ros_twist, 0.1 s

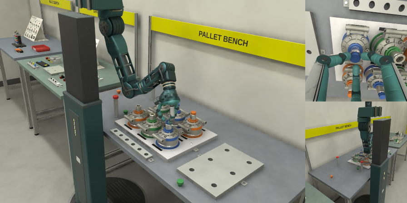R 131 -403 134, 1 0 -100, 44 90 0, 29, tips 0 -23 152, 19 11 151, -21 12 151. Base. Camera -703 -1253 764, 59 69 -41, 77 -64 2

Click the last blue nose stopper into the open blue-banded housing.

twist: {linear: {x: 0.119, y: 0.052, z: 0.067}, angular: {x: 0.01, y: 0.00, z: 0.26}}
gripper: {position: 0.055}
thumb: {thumb_x: 0.000, thumb_y: -0.022, thumb_z: 0.000}
index: {index_x: 0.000, index_y: 0.000, index_z: 0.000}
middle: {middle_x: 0.000, middle_y: 0.000, middle_z: 0.000}
cmd_vel: {linear: {x: 0.000, y: 0.000}, angular: {z: 0.00}}
